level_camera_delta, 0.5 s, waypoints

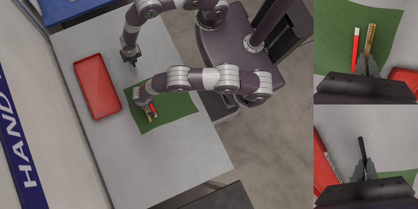R -142 1391 544, -1 100 0, 92 1 39, 12. L -83 1427 316, 1 100 0, -92 1 -39, 12. Base. Camera 1462, -1 98 22, 100 1 0

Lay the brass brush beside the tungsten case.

R500500500500500500488 L499505499500500500515 B500500500
